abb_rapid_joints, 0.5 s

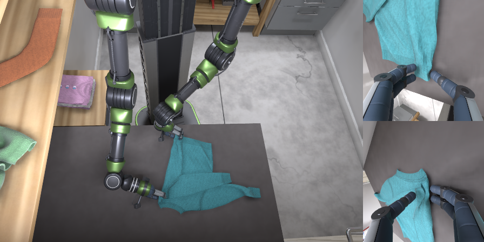R joints 27 12 49 81 -78 62, 533 -241 30, 32 49 -81, -45 -67 -59, 29, tips 0 -24 145, 12 22 147, -12 22 146. L joints -65 3 75 6 -75 120, 281 -75 28, 30 46 -84, -46 -70 -55, 28, tips 0 23 145, 12 -22 147, -12 -22 147. Torso joints 791. Base. Camera 688 -274 1186, -37 20 -91, 33 94 7
T_ROB_R: MoveAbsJ [27.0,11.5,48.5,81.1,-77.5,62.1], vmax, fine, tool0;
T_ROB_R: g_MoveTo 28.5;
T_ROB_R: Set_thumb [0.0,-23.8,145.3];
T_ROB_R: Set_index [11.5,21.8,146.5];
T_ROB_R: Set_middle [-11.5,21.8,146.4];
T_ROB_L: MoveAbsJ [-64.6,3.0,75.2,6.0,-74.7,119.8], vmax, fine, tool0;
T_ROB_L: g_MoveTo 27.7;
T_ROB_L: Set_thumb [0.0,22.7,145.4];
T_ROB_L: Set_index [11.5,-22.3,147.0];
T_ROB_L: Set_middle [-11.5,-21.9,146.7];
Set_torso [790.9];
Set_base [0.0,0.0,0.0];

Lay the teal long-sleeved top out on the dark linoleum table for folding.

T_ROB_R: MoveAbsJ [31.0,10.4,51.0,79.1,-81.1,62.9], vmax, fine, tool0;
T_ROB_R: g_MoveTo 34.6;
T_ROB_R: Set_thumb [0.0,-27.0,145.4];
T_ROB_R: Set_index [11.5,26.3,146.5];
T_ROB_R: Set_middle [-11.5,26.2,146.3];
T_ROB_L: MoveAbsJ [-67.9,5.0,73.4,6.1,-74.5,123.0], vmax, fine, tool0;
T_ROB_L: g_MoveTo 35.9;
T_ROB_L: Set_thumb [0.0,28.6,145.3];
T_ROB_L: Set_index [11.5,-25.3,146.9];
T_ROB_L: Set_middle [-11.5,-25.3,146.8];
Set_base [0.0,-0.1,0.0];
